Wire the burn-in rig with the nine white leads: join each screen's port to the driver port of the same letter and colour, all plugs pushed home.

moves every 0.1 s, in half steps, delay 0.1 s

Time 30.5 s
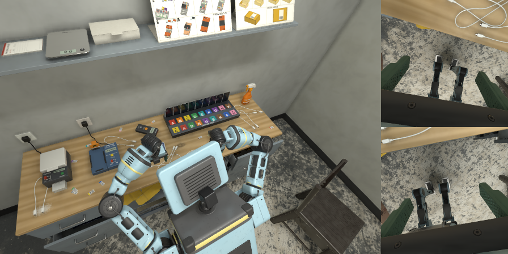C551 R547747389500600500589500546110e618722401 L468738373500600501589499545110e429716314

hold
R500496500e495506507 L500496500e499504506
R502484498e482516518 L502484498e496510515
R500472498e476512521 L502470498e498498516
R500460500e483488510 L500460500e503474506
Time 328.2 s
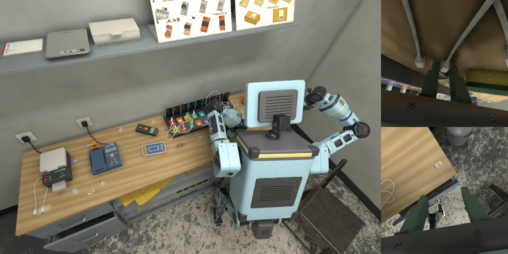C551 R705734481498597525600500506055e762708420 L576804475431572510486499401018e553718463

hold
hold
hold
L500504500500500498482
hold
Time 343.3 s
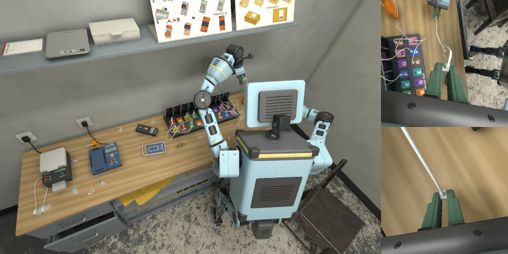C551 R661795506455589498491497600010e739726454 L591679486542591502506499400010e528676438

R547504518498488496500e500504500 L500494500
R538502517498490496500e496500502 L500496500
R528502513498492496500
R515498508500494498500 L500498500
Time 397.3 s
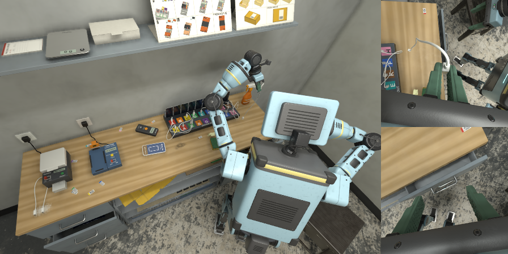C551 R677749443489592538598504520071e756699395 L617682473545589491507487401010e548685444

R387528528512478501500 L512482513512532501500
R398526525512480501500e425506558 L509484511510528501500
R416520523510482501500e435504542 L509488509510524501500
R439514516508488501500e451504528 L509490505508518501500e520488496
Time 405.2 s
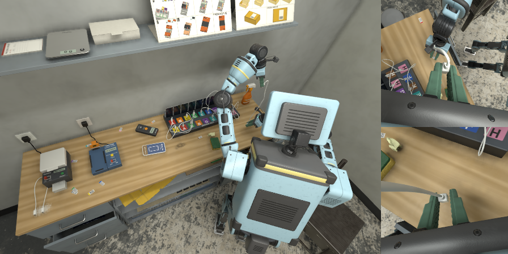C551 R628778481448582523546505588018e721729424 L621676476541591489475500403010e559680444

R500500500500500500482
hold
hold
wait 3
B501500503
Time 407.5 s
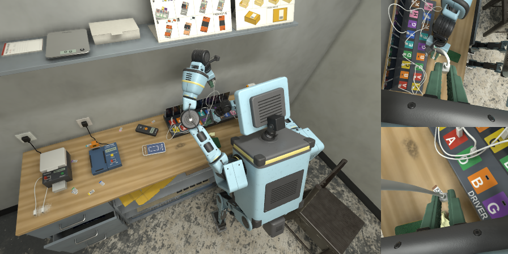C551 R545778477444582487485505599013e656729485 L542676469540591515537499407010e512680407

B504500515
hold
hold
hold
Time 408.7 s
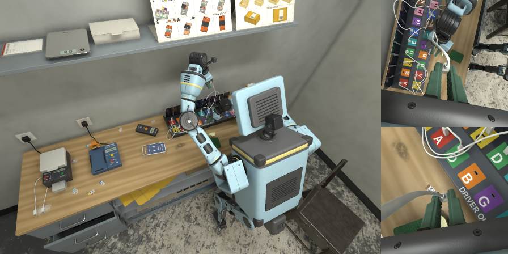C551 R550777484448585495500505600013e655725491 L541681472539590518541500409010e510682405

R583486580503548490500 L530536547
R585486582503550492500 L528536547504498500500
R581488583503548494500 L526536547504498500500
R573486584506548497500e549478502 L528534547504498500500
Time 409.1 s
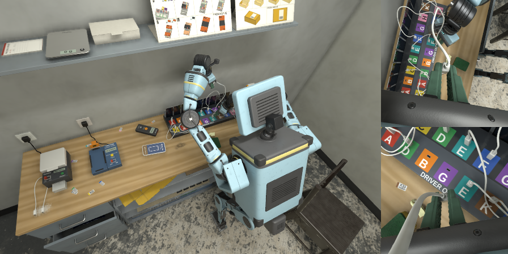C551 R569774502456588515536502593013e669718493 L547689483539590520542503409010e512685411

R555490586508548499500e534482500 L528536547504498500500
R534496593508548501500e508490499 L528536547504498501500e519510526
R506506594509548505500e480502499 L526534547504498501500e519510524
R485516593511548507500e458512499 L526534549504500500500e524510527
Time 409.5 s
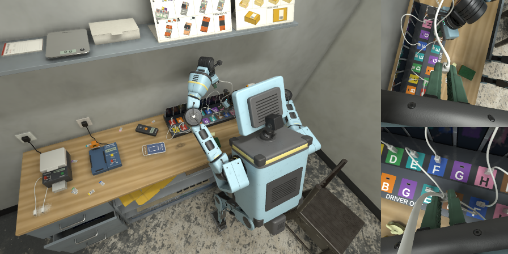C551 R579772522464587534567498574013e676715493 L554696493538589524543505410010e516688416

R476538582511544509500e447528498 L528540549504500500500
R472550570511540511500e443532495 L528534545504498500500
R478560549509532509500 L525530539504498500500
R484558530507522507500 L520522534
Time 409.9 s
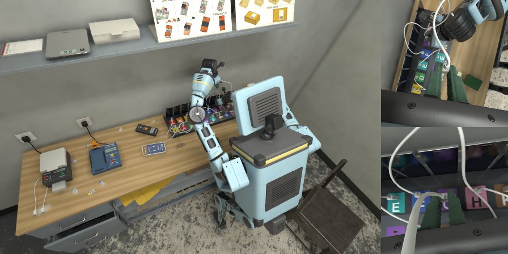C551 R575780539473581551587498549013e665720493 L560704503538589526544507410010e521691422

R492554513505514505500 L513522525
R495536507 L510510517
R498522502 L505504507502500500500
R498514498500500500500
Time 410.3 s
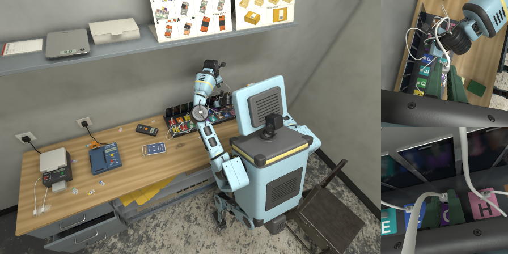C551 R573790542475579556591500541013e660727492 L563708508538588527544508410010e525693426

hold
hold
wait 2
R502506498
R504510498498500500500
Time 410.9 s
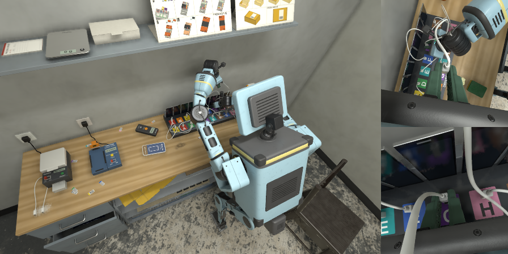C551 R573791542475579556591500541013e659728492 L563708508539588527544509410010e525693426

R504514498
R502514498498500500500
R503510496
R505508491 L500500500
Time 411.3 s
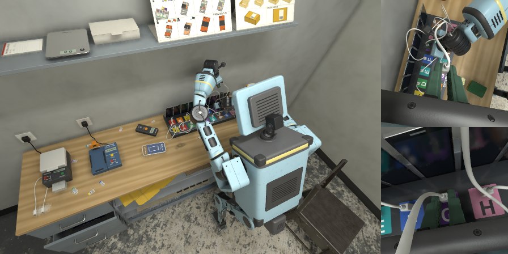C551 R573793541475579555591501541013e660729492 L563708508539588527544509410010e525693426

R501508492
R498508496
R494510497
R494512497
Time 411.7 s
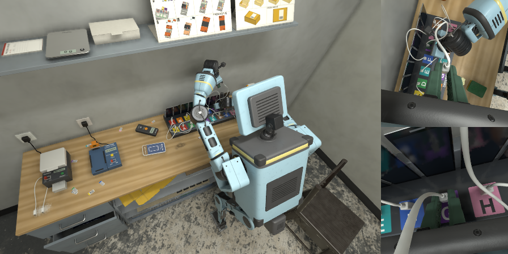C551 R574793541475579556591501541013e660729492 L563708508539588527544509410010e525693426

R500520498
R506528501e502506502
R506542501
R504556500
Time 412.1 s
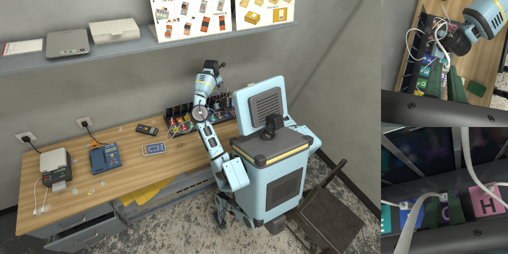C551 R574793541474578556591501541013e660729492 L563707508538588527544509410010e525693426

R504558500
hold
hold
hold
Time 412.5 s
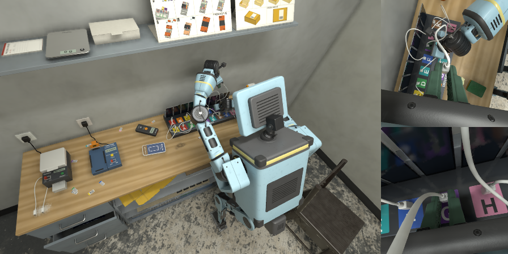C551 R573795540473577558591501541013e660730492 L563707507538588527544509410010e525693426

R502526500
R502506500
R502502500
hold
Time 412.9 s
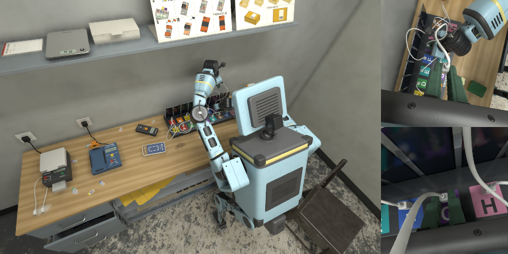C551 R573795541474579556591501541013e660730492 L563708508539588527544508410010e525693426

hold
hold
R502500498498500498510
R502500498498500498508
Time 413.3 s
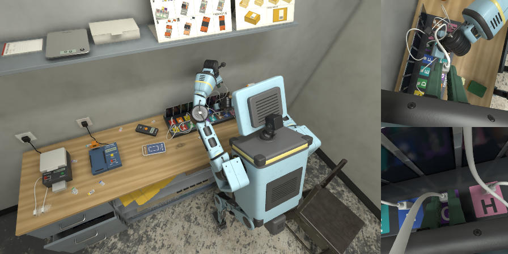C551 R573795541474579555591501541013e660730492 L563707508539588527544509410010e525693426

hold
R500500500
hold
hold
hold
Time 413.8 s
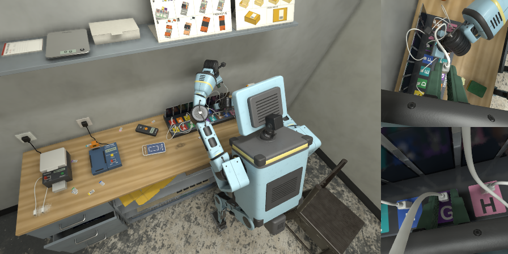C551 R574795540475580555591500541021e660730492 L563708508539588527544509410010e525693426

R502496498500500500503
R503490494500500500506
R506474487
R511460478500500500508e517466504
R518444468
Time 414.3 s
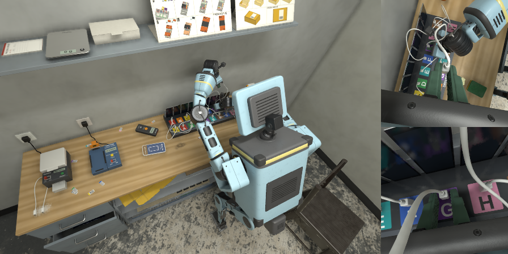C551 R574792539475580555591500541022e661728492 L563708508539588527544508410010e525693426

R527432460
R541430461 L502502500
R556436461 L504506500
R568444463e572460499 L510518499
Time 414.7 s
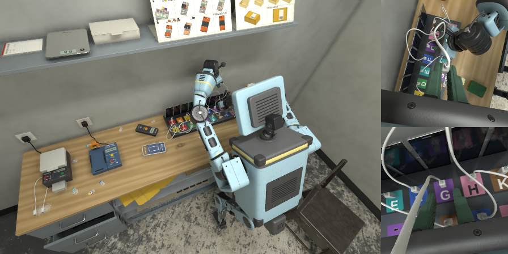C551 R580778531475580555591500541029e670719493 L563708508539588527544509410010e525693426

R578452466e578462494 L516530498500500498500
R587456469498500498500 L522546497500500496500
R591458471494500497505 L528558497500500496500
R591456472491500495500 L532564496500500496500e475532495
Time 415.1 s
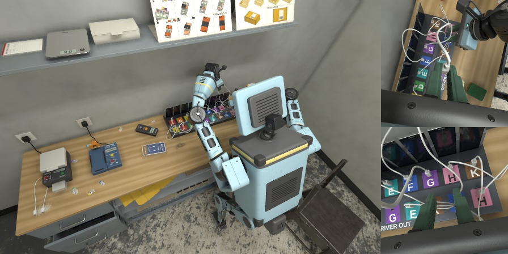C551 R597767523475580555591500541029e687711492 L566714508540588527544508410010e522697426

R591456472489500493507 L534568496499502494500e480532499
R590456475485500494500 L533568494499502494500
R590456475483500492504 L535568494501500496500
R592454474485500492500 L533568494501500496500
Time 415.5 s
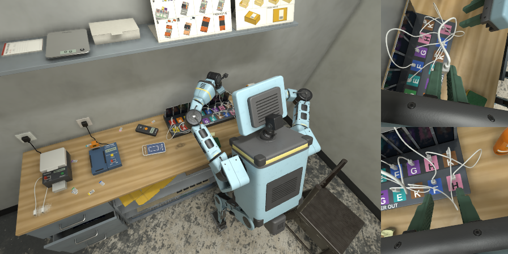C551 R616757517478585548591500541038e706707487 L573729507543586527543506410010e518704426

R590454475485500492505e572492463 L529570492499502494500
R590456477485500492500e569492459 L519574488499502494500
R592456476483500492504 L507582479501500494500
R590456475483500492500 L494584470501500494500e458544473
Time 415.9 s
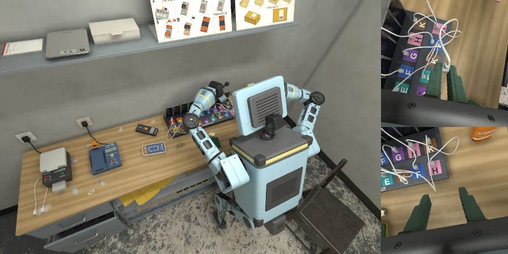C551 R636747511483591538591500541047e722706478 L580744505546585527543505410010e514713426

R588454475485500492504 L482590466499502494500e458546469
R576460480487500494500 L470588469499502494500e460552467
R565468484489500495500 L461586477499500492500e464556466
R547478488491500495500 L449578496501500492500e472552471
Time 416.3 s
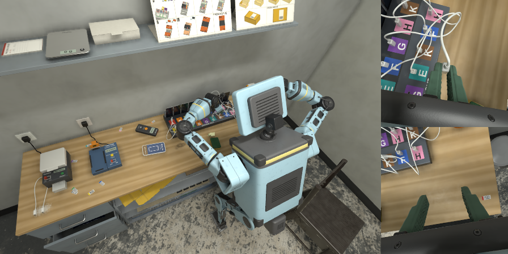C551 R654738505487595528591500541055e733707470 L576763498550582527543504410010e505724420

R529484492494500497500 L437564516501502492500
R514492498 L429554531501502492500
L430548539501500494500
L440544538500500496500
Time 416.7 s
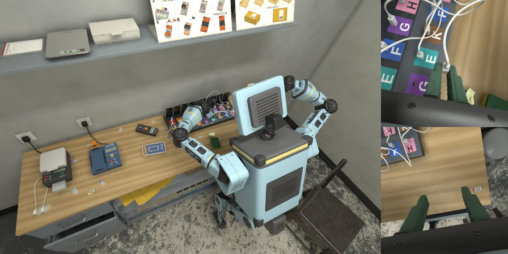C551 R662734503489596524591500541055e737708467 L563778501556579527542501409010e501735415

R500502500 L453540530500500496500
L470534520
L483528510
L491520505
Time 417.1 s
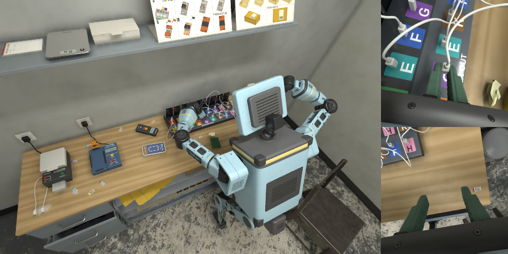C551 R662734503489597524591500541055e737708467 L553787507558577526542499409010e504742417

L494514503
hold
hold
hold
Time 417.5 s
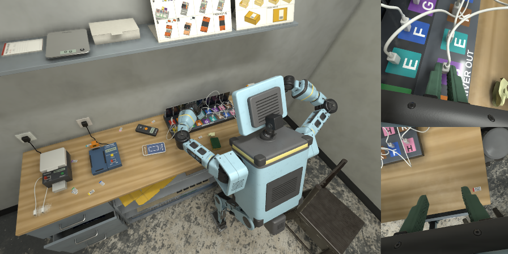C551 R662734503489596524591500541055e737708467 L551790508558577526542500409010e505743418

hold
L498504500499502504500
L494506501497504508500
L496510500497504506500
L500512500e502496504
